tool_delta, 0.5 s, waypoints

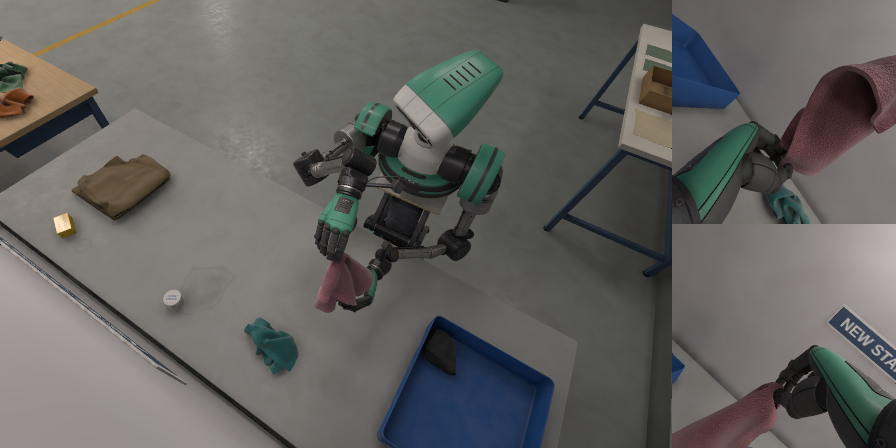R 37 692 391, -16 88 -44, -27 -47 -84, 0, tips 16 42 123, 21 57 126, 4 55 125, -13 50 122, -27 51 109. L 64 968 400, -95 0 -31, -31 1 95, 0, tips 16 -43 122, 21 -59 126, 4 -56 124, -12 -53 122, -27 -55 109. Base. Camera 1161, 4 82 57, 100 -5 0

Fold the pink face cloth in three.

R494498500t501511496i499488496m500497499r500500500l500500500 L505496496499495505500t501490496i499510497m500501499r500500500l500500500 B500500500
